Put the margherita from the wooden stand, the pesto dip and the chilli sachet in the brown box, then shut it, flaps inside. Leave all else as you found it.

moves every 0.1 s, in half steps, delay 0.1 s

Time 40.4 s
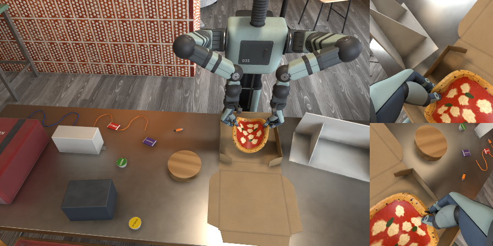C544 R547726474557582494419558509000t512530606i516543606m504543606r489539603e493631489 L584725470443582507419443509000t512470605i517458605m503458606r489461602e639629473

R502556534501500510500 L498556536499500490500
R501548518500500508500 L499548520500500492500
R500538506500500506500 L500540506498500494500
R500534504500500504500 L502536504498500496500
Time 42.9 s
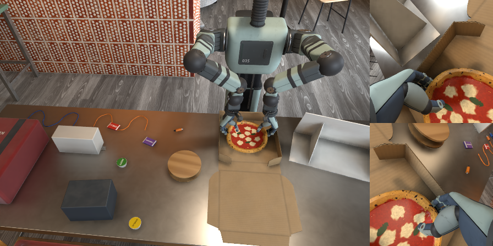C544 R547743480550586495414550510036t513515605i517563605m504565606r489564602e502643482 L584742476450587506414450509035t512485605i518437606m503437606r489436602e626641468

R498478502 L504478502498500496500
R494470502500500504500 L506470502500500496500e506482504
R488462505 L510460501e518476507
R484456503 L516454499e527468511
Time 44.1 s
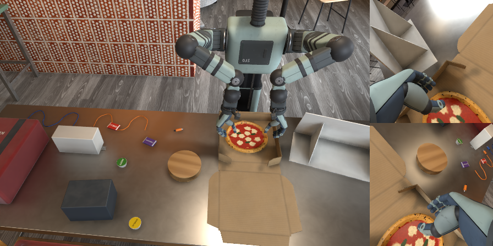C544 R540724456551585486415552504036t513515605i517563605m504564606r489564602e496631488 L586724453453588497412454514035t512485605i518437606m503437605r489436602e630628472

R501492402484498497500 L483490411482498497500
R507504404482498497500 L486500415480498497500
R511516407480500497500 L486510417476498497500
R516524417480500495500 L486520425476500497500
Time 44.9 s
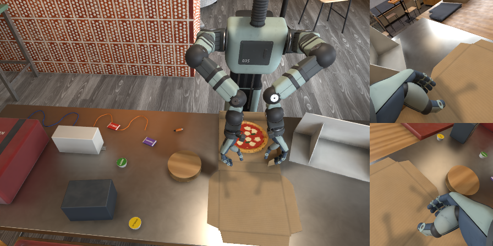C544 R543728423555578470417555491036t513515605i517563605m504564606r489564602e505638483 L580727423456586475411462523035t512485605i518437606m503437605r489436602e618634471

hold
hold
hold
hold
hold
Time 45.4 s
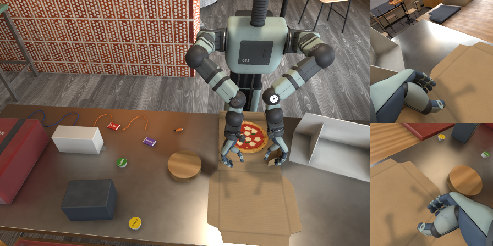C544 R543728422555578469417555491036t513515605i517563605m504564606r489564602e505639482 L580727422457586474411462524035t512485605i518437606m503437605r489436602e617635470

R504516504t500502500i500499500m500498500r501498500 L500504504t500498500i500502500m500502500r500502500
R506536504t500505500i500496500m500494500r501494500 L500510506t500494500i500506500m500505500r500505500
R510560503t500505500 L502520506500498500500m500505500
R510570501t500505500i500496501m500494500r500494500 L502526506t500495500i500505500m500505500r500505500
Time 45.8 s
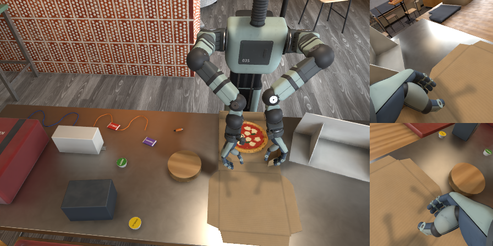C544 R544733422555578469417555491030t513518605i517561605m504560606r490560602e506641482 L580728422457586474411462524029t513482605i518441606m503440605r489439602e617635470

R508564504t500504500i500496501 L502530506t500497499m500501499r500504500
R504546504i500499500 L502530508t501493498i500505499m500503499
R502530504t500508498i500496499m500497499 L501526512t500501500i500501500m500501500
R500522504t500501500i500498500m499500500 L501522518t500496499i500503499m500502500
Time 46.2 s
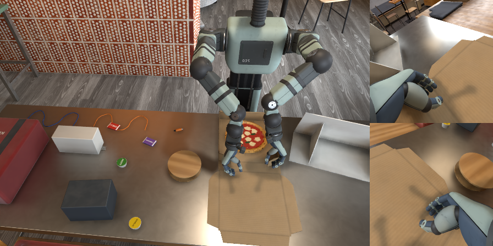C544 R545745422555578469417555491022t513522605i517557606m504556606r490556602e509650479 L580735423457586473410462523018t513476604i518446605m503444605r490444602e616639469

R500514502i500499500 L501514526t500492499i500504499m500502500
R502512502500498500500r499504501 L502508532t500501500i500499500m500499500
Rr499506501 L502504536t500503501m500499500
Rm499504501r499507502 L502502538i500496501m500499500
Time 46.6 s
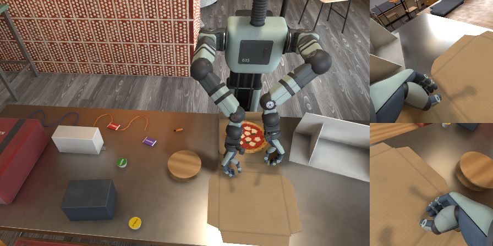C544 R545747422555578469417554490018t513523605i517556605m504552604r490551601e509651479 L580738429457586473410462523014t513473603i518447605m503444605r490444602e616641469

R504510504m500505501r500508502 L504500538e510504497
Rr500509502 L506500538e514504497
Rm500506502r500510502 L510502536e510498499
Rm499506502r499510503 L514500531
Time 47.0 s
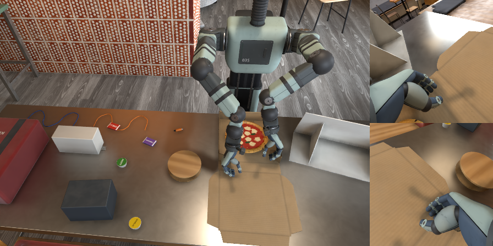C544 R545747422554578469417554490019t513523605i517556605m504553604r490552601e509651479 L581738437457586473410462523020t513477604i518444605m503444605r490444602e618640469

Rm499506502r499510503 L515500525
Rm499506502r499511503 L515500519
Rm499507502 L513500513r499499500
Rr499512503 L508500508
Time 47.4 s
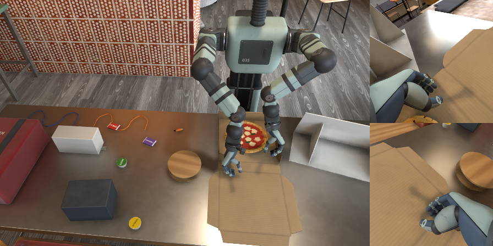C544 R545746422554578469417554490019t513523605i517556605m504554605r490553601e510651479 L584738442457586473410462523020t513477604i518444605m503444605r490445602e620639469

Rr499512503 L504500504
Rm499507502r499513503
hold
Rr499514503 Lm500500501r501500500
Rm499507502
Rr499514504
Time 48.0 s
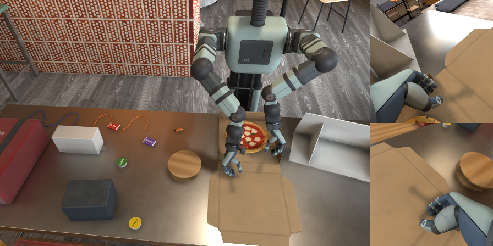C544 R545746422555578469417554490020t513523605i517556605m503555605r490554601e510651479 L585738442457586473410462523020t513477604i518444605m503444605r489444602e621639469

Rr499515504 L500502498
hold
Rm499506502r499515503
L500500498m500500499
Rr498516503
hold
L498500496
L494498492r499499501
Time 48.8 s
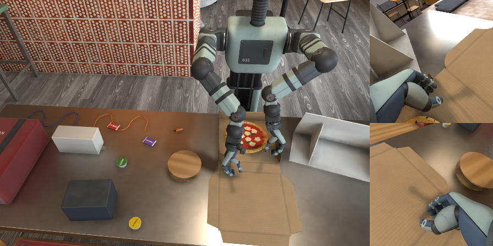C544 R545746422555578469417555490021t513523605i517556605m503556605r489555602e510651479 L585738442457586473410462523019t513477604i518444605m503445605r490444602e621639469

Rr499517503 L489492487
Rm500505502 L483482479
R500512504r499517502 L480476467500500502500
R498508504500500500500 L478474457500502506500
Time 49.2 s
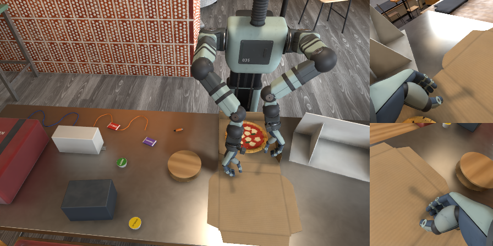C544 R545746422555578469417555490021t513523605i517556605m503556605r490555602e510651479 L583736439457586473410462523020t513477604i518444605m503445605r489444603e619638469

R496494506500502502500r499517502 L475488447503504512500r501500499
R492478508498502506500m500503501 L473512439505506518500
R489466511498504508500m500500499r499513501 L475540447507508522500
R487464517497504512500m500496499r499510500 L484556465505508520500
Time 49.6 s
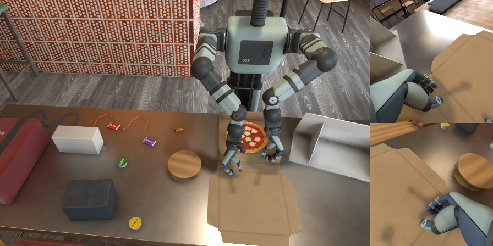C544 R545744423553579469416553491023t513523605i517556605m503560607r489566604e510649479 L577734429450583476414455524020t513477604i518444605m503445605r490444602e620639469

R487470523497506516500m500496499r500492499 L493556484503504514500
R489478527497506518500m500497499r500489499 L498544498
R491486528497504516500r501488499 L502530502
R494492532499504510500r501490498 L500520502
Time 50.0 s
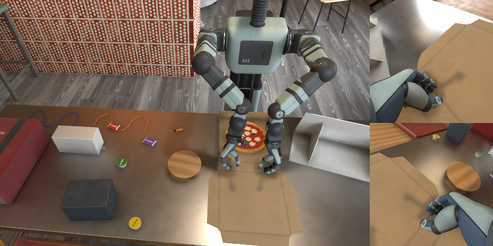C544 R542738426543584466410544494021t513523605i517556605m503556606r489566604e511643480 L575745423441578481420446525020t513477604i518444605m503445605r490444602e622648467

R498496536500502506500e498500500 L498512502
R504498538 Lm500499501
R504502542r500499500 Lm500498501r499497502
R504502542 Lm500497502r499496502
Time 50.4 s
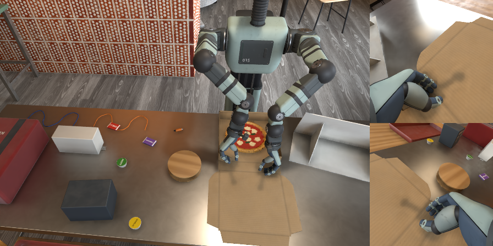C544 R541737434538586465408539495021t513523605i517556605m503556605r490556602e512642480 L575747423441578480420446525019t513477604i518444605m504446604r490447600e621649467

R500502542 L496508504r499495502
R496502540 Lm499496502r499494502
R492500534 Lr499493503
R487500529 Lm499495501r498492503
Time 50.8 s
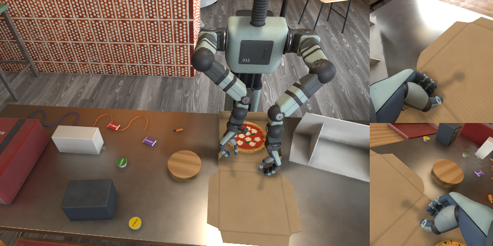C544 R542738442538586465408538495021t513523605i517556605m503556605r490556602e510641481 L575747423442579480419446525019t513477604i518444605m504447605r490448601e621649467

R487500521 Lr498491503
R489500515 Lm500495501
R492500508 Lr499490503
Lm500495502
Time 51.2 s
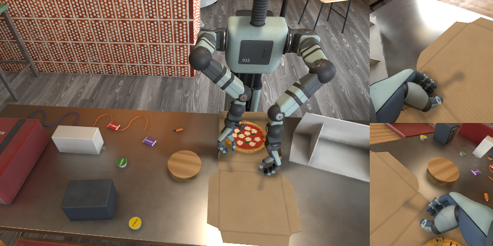C544 R540737447538586465408539495020t513523605i517556605m503555605r490554602e507640482 L575747423441579480420446525019t513477604i518444605m503446605r489447601e621649467

Rr499503501 Lr499489503
Lm500495502
Lm500495501r498488503
R498502498r499503501
R500500496 Lm500495501r498487503
R503494488r500504500
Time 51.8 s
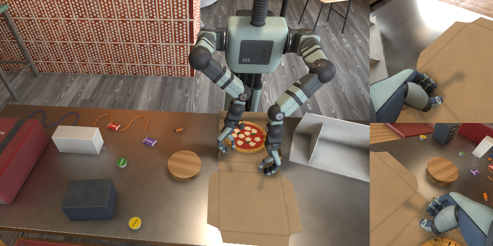C544 R540737447538586465408538495020t513523605i517556605m503555605r489555602e507640481 L575747423441578480420446525020t513477604i518444605m503445605r490446602e621649467

R509488480 Lr498487503
R509478476 L498508504r498487503
R505466476r500501500 L498502508r498486503
R489458485498502500500r500499500 L499486514500500502500
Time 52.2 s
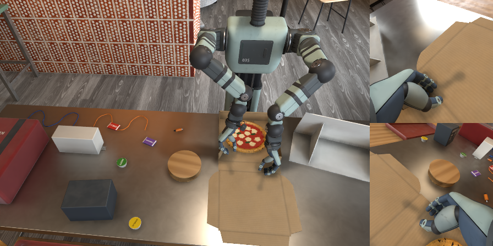C544 R541735443538586465408539495020t513523605i517556605m503556605r489558602e509639482 L575746423441579480420446525020t513477604i518444605m503443605r489445602e621649467

R470452498498502502500r500498500 L501462520502500502500
R444456511498504504500 L503436528502500500500m500503499r499491501
R421466516498508506500 L504414534502500500500m500504499r501504499
R403482515498512508500r500499500e439490523 L506408544504500500500r502509498
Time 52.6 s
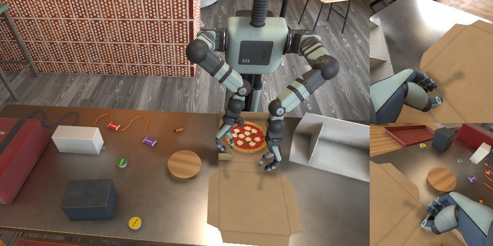C544 R535726441536586464407537496020t513523605i517556605m503556605r489557602e504632485 L575739426441579482420446525022t513477604i518444605m503441606r488432605e624643467

R396494509499512510500e441502521 L511414550508500500500r501510498
R392502506499514512500 L515422557510500499500r501507498
R392504504499514512500 L519428563510500499500r500504499
R392502506497516512500 L524430569510500497500
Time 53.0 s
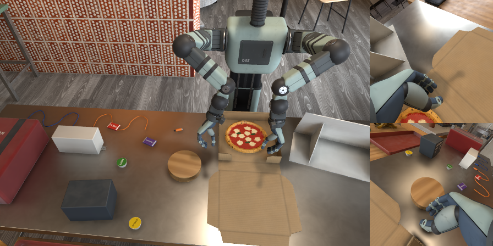C544 R513724443527588460405531504020t513523605i517556605m503556605r489556602e492631490 L577722436441579485420444522020t513477604i518444605m503444605r489442602e630630472

R392502506497516512500 L526432573510500497500e540458528
R392502506497514512500 L524432573510500499500
R392502506499514512500 L524432573512500499500
R392502506499514512500 L524432571512500499500
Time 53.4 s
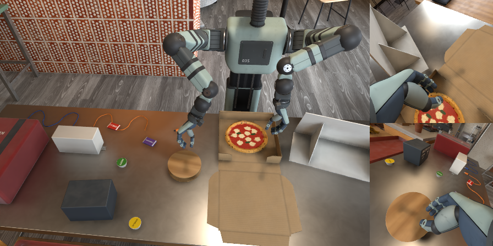C544 R487725444514589456404522515020t513523605i517556605m503556605r489556602e480632497 L582705452442581491419444518020t513477604i518444605m503444605r489444602e641617480

R390504506497516512500 L526434571512500497500
R392502506497516512500 L530436571510502499500
R392502504497514512500e469520518 L542440568510502499500
R394502506499514512500e471522518 L553448561510500499500
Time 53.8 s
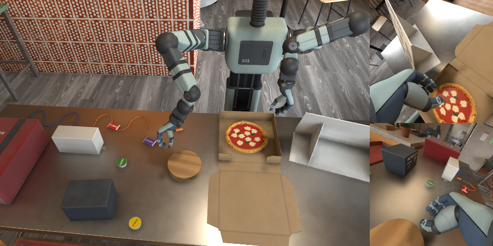C544 R467726445503589454404515524020t513523605i517556605m503556605r489556602e475633501 L587693465442582496419443514020t513477604i518444605m503444605r489444602e648611486

R394502506499514512500 L567454557510500499500e565478563
R394502504497514512500 L575458554508500500500
R394502504497514512500 L577458554508500500500
R396502505497514512500 L577462552508500498500
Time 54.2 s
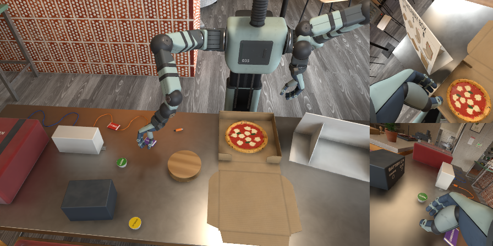C544 R444727445491588454406508533020t513523605i517556605m503556605r489556602e469637504 L600683477442582501419443511020t513477604i518444605m503444605r489444602e662606499

R406502505497514510500 L569466546506500498500
R424502504498512508500 L556472539506500500500
R446500503498508506500 L540480528
R470498502498504504500 L525488517
